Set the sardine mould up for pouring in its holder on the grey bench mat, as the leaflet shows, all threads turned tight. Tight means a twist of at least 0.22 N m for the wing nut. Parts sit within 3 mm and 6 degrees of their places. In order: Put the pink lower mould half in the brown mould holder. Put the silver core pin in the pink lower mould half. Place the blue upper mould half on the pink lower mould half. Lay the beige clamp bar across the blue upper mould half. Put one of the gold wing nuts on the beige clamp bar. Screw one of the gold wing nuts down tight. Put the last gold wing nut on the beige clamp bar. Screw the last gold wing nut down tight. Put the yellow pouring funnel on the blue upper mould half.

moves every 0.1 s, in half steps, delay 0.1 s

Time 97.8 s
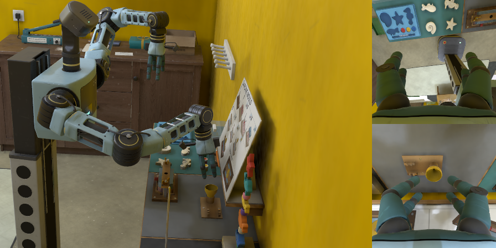C524 R533721648521598500498500600050t518467631i519532631m481533631r481467631e463678599 L476663747500600500489500401112t519566631i519434631m481434631r481566631e419622796

R504540499
R511564498
R515580497
R513578498
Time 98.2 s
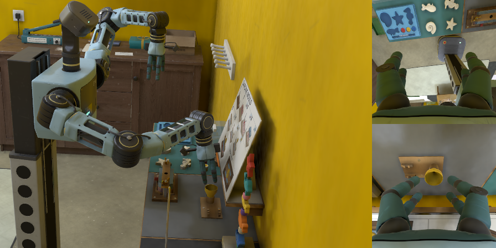C524 R534728648521598500498500600050t518467631i519532631m481533631r481467631e463680600 L476663747500600500489500401112t519566631i519434631m481434631r481566631e419622796

R512564499
R506542498
R502520499
hold
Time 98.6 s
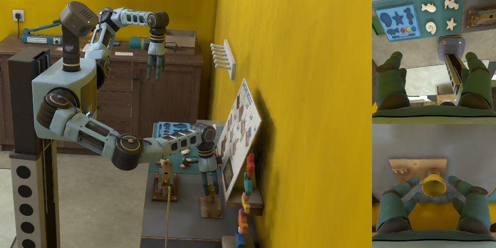C524 R536738648521598500498500600050t518467631i519532631m481533631r481467631e462684603 L476663747500600500489500401112t519566631i519434631m481434631r481566631e419622796

hold
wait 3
Rt500505500i500495500m500495500r500505500
hold
Rt500505500i500495500m500495500r500505500
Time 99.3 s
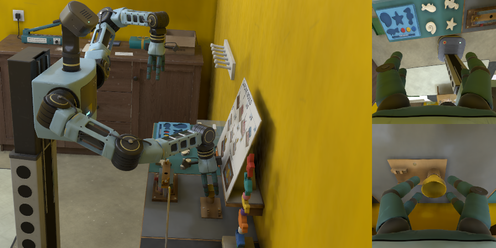C524 R536739648521598500498500600048t518468631i519532631m481533631r481468631e462685603 L476663747500600500489500401112t519566631i519434631m481434631r481566631e419622796

Rt500505500i500495500m500495500r500505500
Rt500505500i500495500m500495500r500505500
Rt500505500i500495500m500494500r500505500
Rt500505500i500495500m500494500r500505500
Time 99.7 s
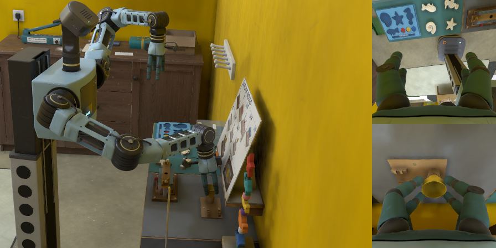C524 R536739648521598500498500600035t518474631i519526631m481527631r481474631e462685603 L476663747500600500489500401112t519566631i519434631m481434631r481566631e419622796

Rt500502499i500497499m500496499r500503499
Rt500507498i500489497m500489497r500510497
Rt500511496i500482494m500482494r500517494
R499486498t500513496i500480493m500480493r500519493
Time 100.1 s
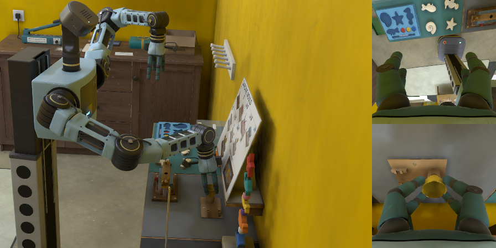C524 R536739648521598500498500600031t518477631i519524631m481524631r481476631e462685603 L476663747500600500489500401112t519566631i519434631m481434631r481566631e419622796

R497464499
R488438503r500518494
R466420511
R437424525
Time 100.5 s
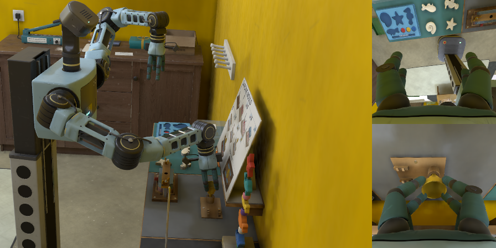C524 R536734648521598500498500600028t519478630i519522631m481522631r481478630e462683603 L476663747500600500489500401112t519566631i519434631m481434631r481566631e419622796

R404444543
R380464559
R369478566
R369486566
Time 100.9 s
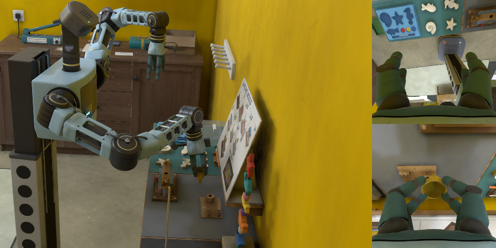C524 R522723655522598500498500600028t519478630i519522631m481522631r481478630e461682597 L476663747500600500489500401112t519566631i519434631m481434631r481566631e419622796

R372488564
R388490556
R409492544
R440494528
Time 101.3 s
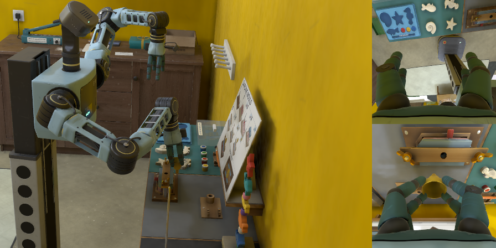C524 R501721666522598500498500600028t519478630i519522631m481522631r481478630e460685597 L476663747500600500489500401112t519566631i519434631m481434631r481566631e419622796

R467498515
hold
hold
hold
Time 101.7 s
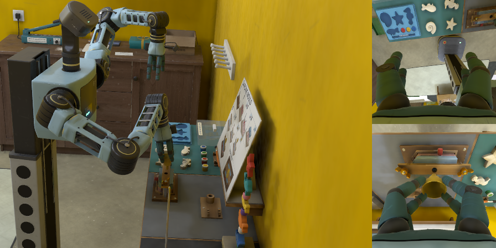C524 R494720670521598500498500600028t519478630i519522631m481522631r481478630e460686599 L476663747500600500489500401112t519566631i519434631m481434631r481566631e419622796

hold
R496510498501500502500
R496524498502500503500
R498536497
R499542498
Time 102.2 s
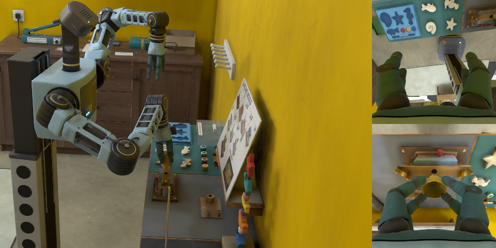C524 R493722670520598501498500600028t519478630i519522631m481522631r481478630e460687599 L476663747500600500489500401112t519566631i519434631m481434631r481566631e419622796

R498538497
R496532498502500499500
R496518498
R497510499
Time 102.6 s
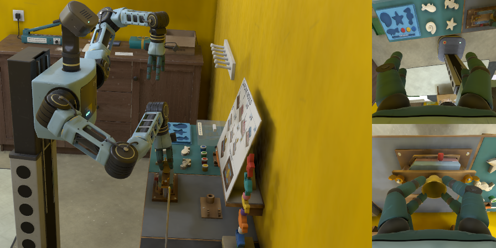C524 R494729670520598501498499600028t519478630i519522631m481522631r481478630e458690598 L476663747500600500489500401112t519566631i519434631m481434631r481566631e419622796

hold
hold
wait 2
Re500494500 Le501494502
Re497488499 L496500498e502490503
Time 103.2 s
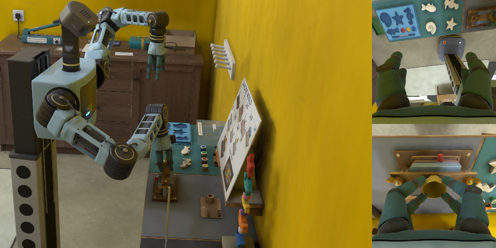C524 R493730670520598502498499600028t519478630i519522631m481522631r481478630e458690598 L476663747500600500489500401112t519566631i519434631m481434631r481566631e419622796

R499500498e494484499 Le503484505
Re494480499 Le506480508
Re493476500 L499500498e506476508
Re492472498 L499500498e507472510
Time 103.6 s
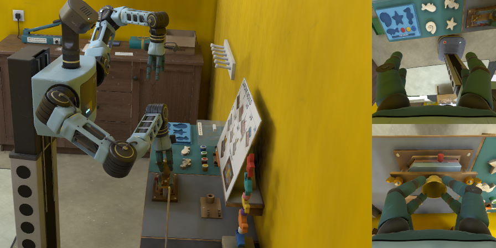C524 R494730670520598502498499600028t519478630i519522631m481522631r481478630e457688598 L476663747500600500488500401112t519566631i519434631m481434631r481566631e419620797

Re490470499 Le507470510
Re490468499 Le508470512
Re489468502 Le508468512
Re489466502 Le507466510
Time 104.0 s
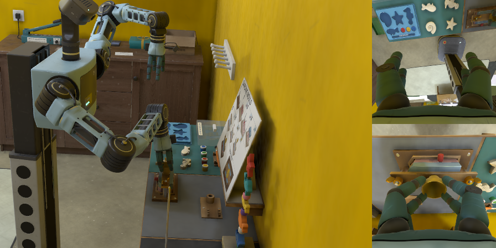C524 R494730670520598502498499600028t519478630i519522631m481522631r481478630e456683598 L476663747500600500489500401112t519566631i519434631m481434631r481566631e420615798

Re489468502 Le508466509
Re492470503 Le507470507
Re492474503 L496498498e506474506
Re494478502 Le505478504
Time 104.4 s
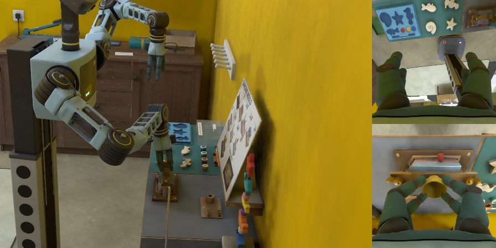C524 R494730670520598502498499600028t519478630i519522631m481522631r481478630e454677598 L476663747500600500489500401112t519566631i519434631m481434631r481566631e422609800

Re497482502 Le504482502
R496498498 L498496497
hold
hold
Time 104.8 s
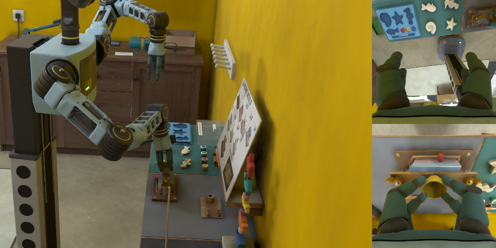C524 R494730670520598502498499600028t519478630i519522631m481522631r481478630e453674598 L476663747500600500489500401112t519566631i519434631m481434631r481566631e422606801

L497498499
R499498498 L497498499
hold
hold
Rt500507498i501487496m501488496r501511497
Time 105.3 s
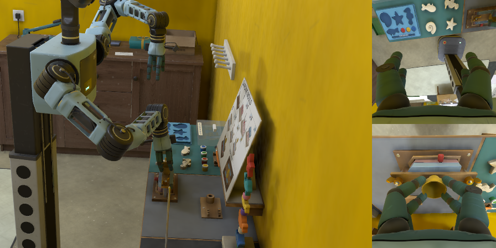C524 R494730670520598502498499600028t519478630i519522631m481523631r481478630e453674598 L476663747500600500489500401112t519566631i519434631m481434631r481566631e422606801

R499496498499500498500t500502499i500497499m500497499r500503499
R499494498t500498500i500502500m500502500r500499500
R496490498t500497500i500504500m500503500r500497500
R492472498t500494500i500507500m500506500r500494500
R486450497t500479500i500520500m500520500r500479500
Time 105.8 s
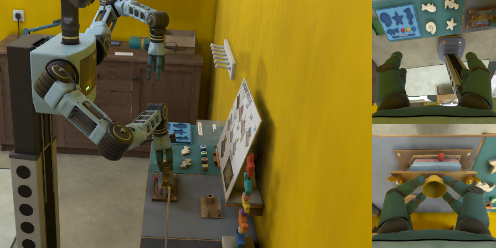C524 R493729670520598501498499600034t519475630i519525631m481525631r481475630e453673598 L476663747500600500489500401112t519566631i519434631m481434631r481566631e422606801

R474424498501502504500t500481500i500519500r500481500
R460406498499500510500t500488500i500513500m500513500r500487500
R440406497499500520500i500504500m500505500
R427418496497500528500m500501500r500499500
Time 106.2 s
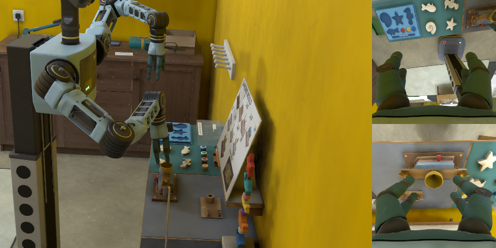C524 R490718670519598502498499600069t519457631i519542631m481542631r481458631e454671597 L476663747500600500489500401112t519566631i519434631m481434631r481566631e422606801

R428438497497500528500
R441456498498500526500
R463474498
hold
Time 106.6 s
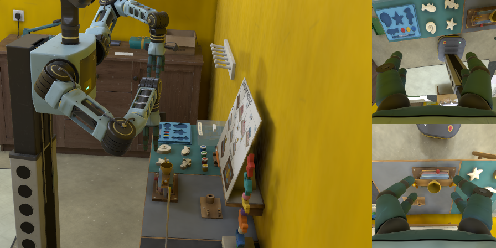C524 R477706669503600500498500600070t519457631i519543631m481543631r481457631e456669597 L476663747500600500489500401112t519566631i519434631m481434631r481566631e422606801

hold
hold
hold
hold
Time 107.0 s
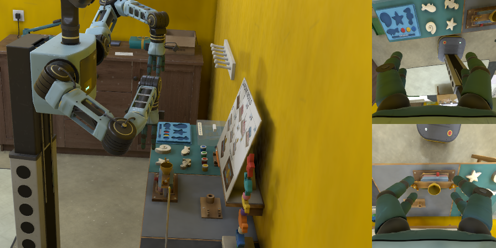C524 R476705669501600500498500600070t519457631i519543631m481543631r481457631e456668598 L476663747500600500489500401112t519566631i519434631m481434631r481566631e422606801

hold
hold
R498500497
hold
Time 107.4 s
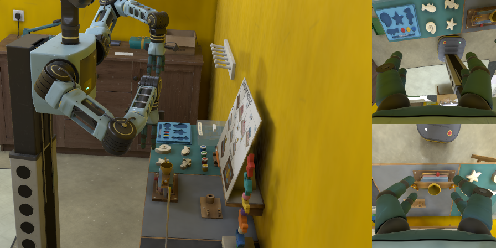C524 R476705669501600500498500600070t519457631i519543631m481543631r481457631e456668598 L476663747500600500489500401112t519566631i519434631m481434631r481566631e422606801

hold
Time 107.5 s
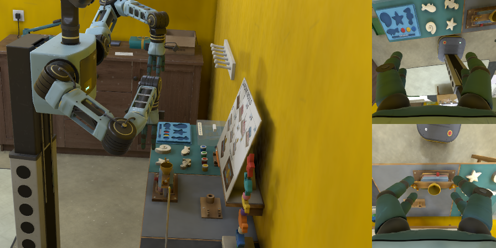C524 R476705669501600500498500600070t519457631i519543631m481543631r481457631e456668598 L476663747500600500489500401112t519566631i519434631m481434631r481566631e422606801

hold
hold
hold
hold
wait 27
done
